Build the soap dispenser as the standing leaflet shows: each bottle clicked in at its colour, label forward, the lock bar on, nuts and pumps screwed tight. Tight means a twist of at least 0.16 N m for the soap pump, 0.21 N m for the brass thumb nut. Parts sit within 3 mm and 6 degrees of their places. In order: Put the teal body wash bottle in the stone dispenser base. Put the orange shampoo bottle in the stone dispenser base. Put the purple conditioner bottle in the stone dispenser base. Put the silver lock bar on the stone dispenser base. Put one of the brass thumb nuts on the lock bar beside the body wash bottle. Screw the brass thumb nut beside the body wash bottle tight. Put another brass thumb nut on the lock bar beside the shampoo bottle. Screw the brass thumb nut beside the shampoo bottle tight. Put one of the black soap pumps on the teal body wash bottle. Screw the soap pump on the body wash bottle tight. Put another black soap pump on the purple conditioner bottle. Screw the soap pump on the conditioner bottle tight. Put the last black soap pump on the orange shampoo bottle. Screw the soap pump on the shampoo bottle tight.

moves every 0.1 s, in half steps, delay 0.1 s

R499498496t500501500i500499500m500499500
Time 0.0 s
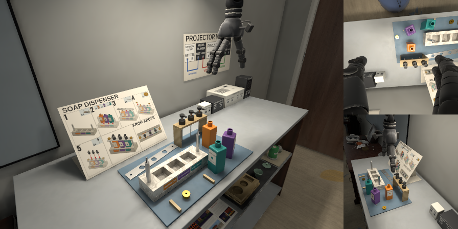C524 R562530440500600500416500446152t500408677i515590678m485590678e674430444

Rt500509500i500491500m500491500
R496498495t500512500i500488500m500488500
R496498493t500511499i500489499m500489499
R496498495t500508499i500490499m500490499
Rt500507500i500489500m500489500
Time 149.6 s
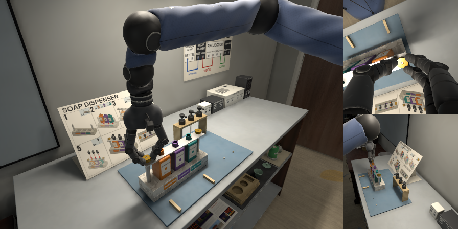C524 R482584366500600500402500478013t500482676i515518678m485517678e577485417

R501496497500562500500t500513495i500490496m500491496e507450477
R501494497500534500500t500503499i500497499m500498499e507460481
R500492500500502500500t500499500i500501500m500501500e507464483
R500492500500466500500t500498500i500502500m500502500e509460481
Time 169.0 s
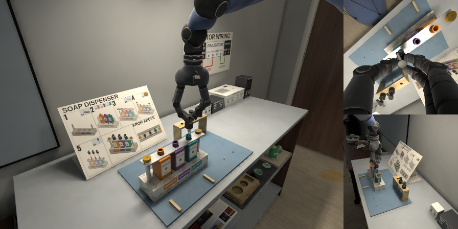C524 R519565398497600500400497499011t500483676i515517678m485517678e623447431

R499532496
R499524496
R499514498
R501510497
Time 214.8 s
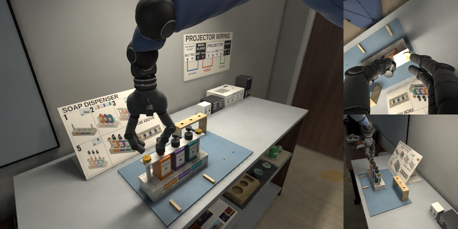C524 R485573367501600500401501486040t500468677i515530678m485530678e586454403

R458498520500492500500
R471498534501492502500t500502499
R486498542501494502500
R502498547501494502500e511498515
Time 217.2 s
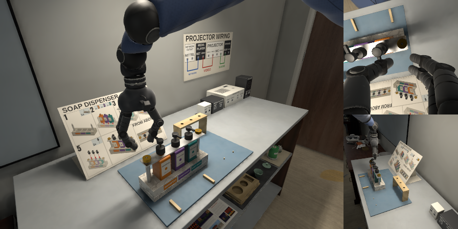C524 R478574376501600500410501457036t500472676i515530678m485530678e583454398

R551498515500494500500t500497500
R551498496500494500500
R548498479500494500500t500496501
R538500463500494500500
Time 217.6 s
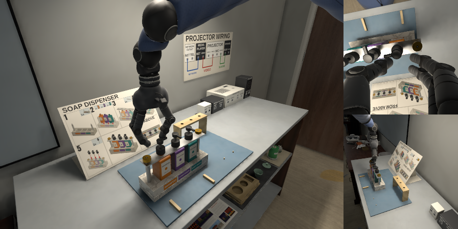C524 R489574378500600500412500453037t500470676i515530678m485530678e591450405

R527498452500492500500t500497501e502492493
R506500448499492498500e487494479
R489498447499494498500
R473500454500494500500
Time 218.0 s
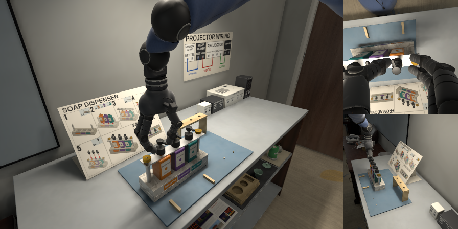C524 R493575369500600500415500448041t500467677i515530678m485530678e592448404

R462500466500494500500t500502500
R453498485500494500500
R453498502500494500500t500503499
R458498520500494500500t500503499e476524491
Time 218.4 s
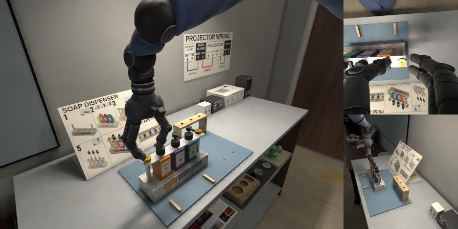C524 R484575363501600500417501444041t500466677i515530678m485530678e585450397

R469498533501494502500t500503499e483532512
R484500543501492502500t500503499
R502498547501492502500
R520498544501494502500
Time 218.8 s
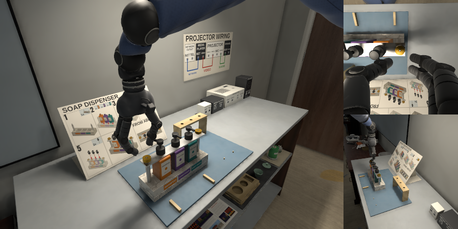C524 R478575371501600500420501440037t500471676i515530678m485530678e582454397

R534498535500494500500t500499501
R547498521500492500500t500498501
R552498506500492500500t500497501
R551498488500494500500t500497501
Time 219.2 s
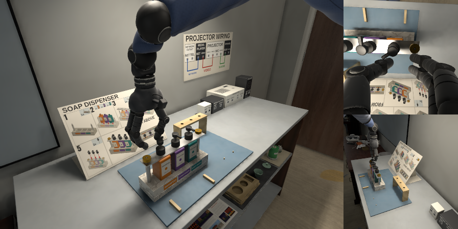C524 R486575378500600500424500435036t500471676i515530678m485530678e588453404

R544498473500494500500t500497501e520486510
R531500467t500497501
R516498470500496500500
R505498488
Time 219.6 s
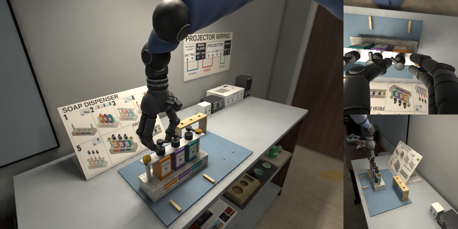C524 R494575373500600500426500433039t500468677i515530678m485530678e593449407

R499498509t500501499i500497500m500497500
R496498520t500505498i500498499m500497499
R496498520t500509498i500495499m500494499
R497498511t500503500i500499500m500499500
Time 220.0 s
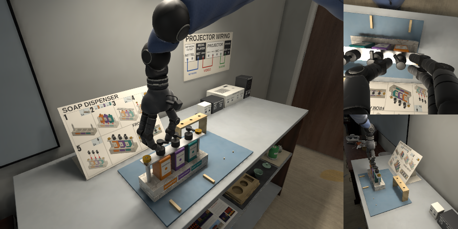C524 R493575375500600500427500432035t500470676i515528677m485527678e594450408

Rt500502500i500498500m500497500
R499496498502500499500t500498501i500501501m500501501
Rt500501500i500498500m500499500
Rt500502500i500499500m500499500
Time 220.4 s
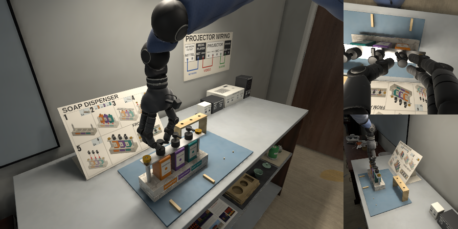C524 R493575376500600500427500432030t500473676i515527678m485525678e594450408

Rt500501500i500498500
Rt500503499i500498499m500497499
R501498497t500500501i500499500m500499500
Rt500503500i500499500m500498500
Rt500499501i500500501m500501501
Rm500501500
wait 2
R501498497
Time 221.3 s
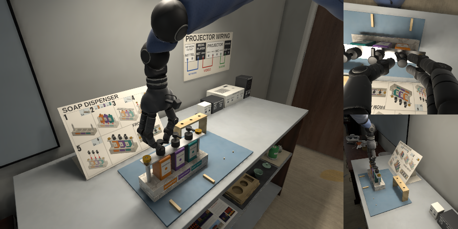C524 R493575376500600500427501432027t500475677i515525678m485524678e593450407

R503498497t500505500i500496500m500496500
Ri500495500
R501498497t500506500i500495500m500496500
Rt500505500i500495500m500495500
Rt500505500i500495500
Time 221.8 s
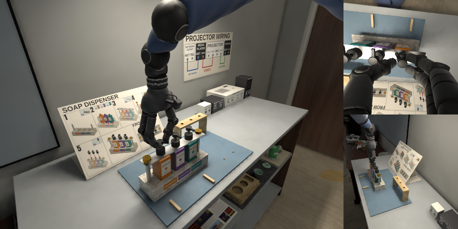C524 R493575376500600500427500432018t500480677i515520678m485521678e594449407

Rt500501500i500495500m500495500
Rt500504498i500497499m500498499
Rt500511495i500492497m500493497
Rt500519492i500487495m500488495
Rt500520491i500486494m500486494
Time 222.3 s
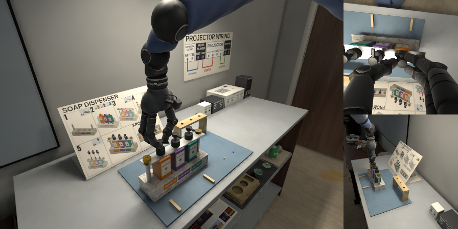C524 R493575376500600500427501432013t500482677i515517678m485518678e594450407

R501498497500502500500i500486494m500486495
R501498497500510500500
R501496497500518500500
R501496497500524500500
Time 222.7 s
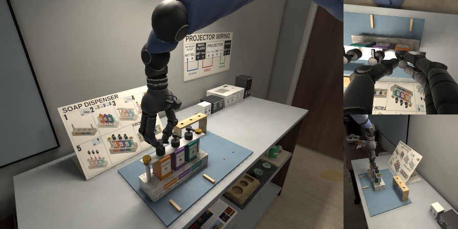C524 R493575376500600500425500434010t500484676i515516678m485517677e594450408

R501498496500528500500t500516493i500488495m500488495e496510508
R501498496500534500500t500513495i500490497m500490497
R501498497500536500500
R501498497500536500500t500514494i500490496
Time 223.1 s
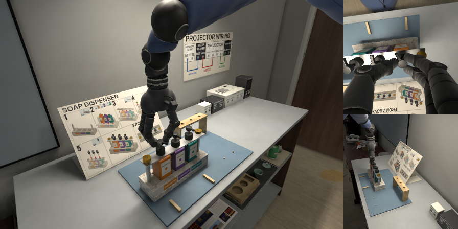C524 R493575376500600500412500452011t500484676i515516678m485517677e593452410

R501498497500538500500m500489496
R501498497500538500500e494514508
R501498496500536500500t500513495m500490496
R501498496500534500500t500514494m500489496
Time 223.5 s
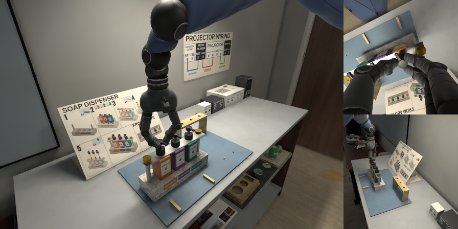C524 R493575375500600500402500478011t500484676i515516678m485518678e593455413

R501498497500532500500t500516493i500488495m500488495
R501498497500526500500t500517492i500487495m500486495
R501498497500522500500t500518492
Rm500485494
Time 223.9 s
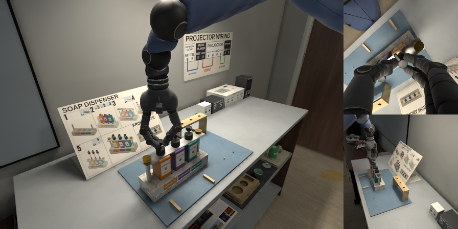C524 R493575375500600500400500501010t500484676i515516678m485518678e593458415

R501496497501504497500
hold
R501498497500502500500
hold
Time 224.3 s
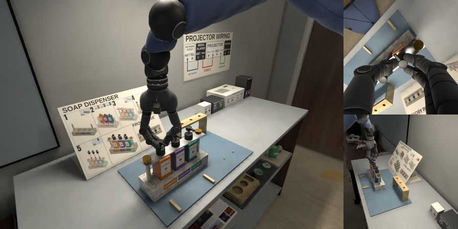C524 R494575375501600500400501506010t500484676i515516678m485517677e592459415

hold
Rt500513494i500490496m500489496
Rt500505498i500496499m500496499
Rt500499500i500501500m500501500
Rt500498500i500502500m500502500
Rt500497500i500504500m500503500
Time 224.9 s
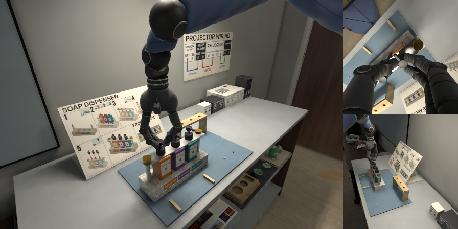C524 R494575375500600500400500507013t500483676i515517678m485519678e592459416

Rt500496500i500505500m500504500
Rt500493500i500507500m500506500
hold
Ri500503500m500501500
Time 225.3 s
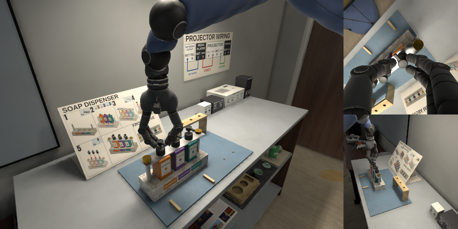C524 R494575375500600500400500507024t500477676i515522678m485524678e592459416

hold
R499496498
R499492498
R501486497
R501480497
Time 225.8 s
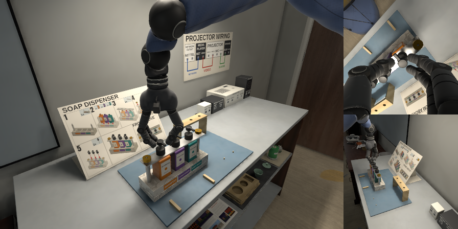C524 R493575375500600500400500507027t500475676i515524678m485524678e592459415

R501478497e504488492
R501482497
R501486497
hold
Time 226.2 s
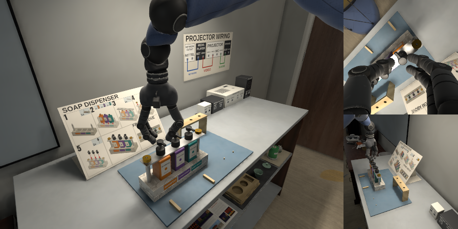C524 R494571375500600500400500507027t500475676i515524678m485524678e593456414

hold
hold
R506482494t500491500i500509500m500509500
R515466489t500483500i500516500m500517500
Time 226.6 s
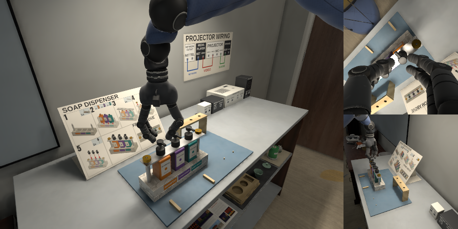C524 R494570375500600500400500507027t500475676i515524678m485524678e593456414

R530452482i500515500
R542444474e534466500
R553434468t500497500e542458499
R560430464m500501500e546458500
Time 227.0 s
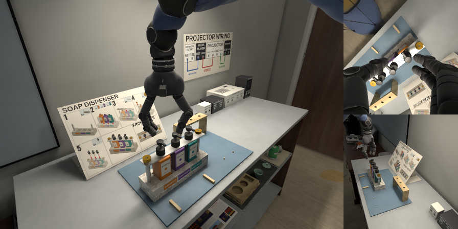C524 R499561372500600500400500507058t500459676i515539678m485540678e599450414

R560434464
R557442467
R547454470
R540466475
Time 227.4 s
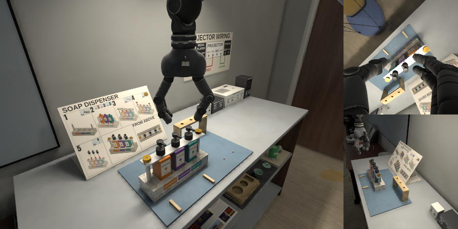C524 R512547364499600501400499507060t500458676i515541678m485541678e610441414

R531480480
R522492485
R512498490
hold
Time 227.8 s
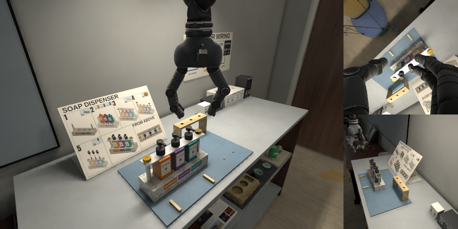C524 R519542360500600500400500507060t500458676i515541678m485541678e614438415

hold
hold
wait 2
R499500496
R498500494
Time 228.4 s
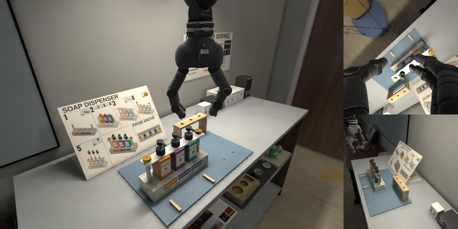C524 R520542360500600500400500507060t500458676i515541678m485541678e614438415

hold
hold
hold
hold
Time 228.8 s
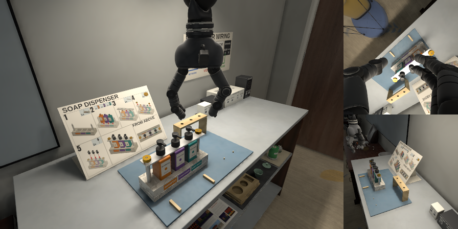C524 R520543360500600500400500507060t500458676i515541678m485541678e614438415

hold
hold
hold
hold
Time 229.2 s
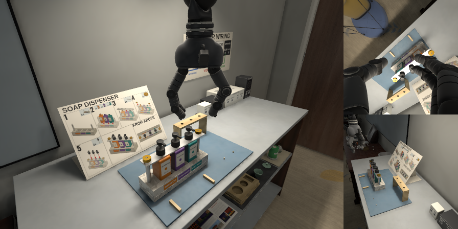C524 R520543360500600500400500507060t500458676i515541678m485541678e614438415

hold
hold
hold
hold
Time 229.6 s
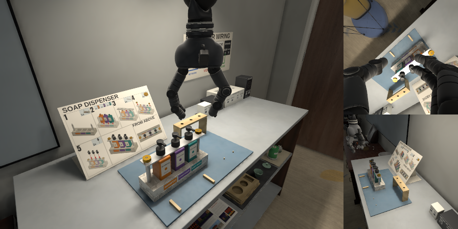C524 R520543360500600500400500507060t500458676i515541678m485541678e614438415

done
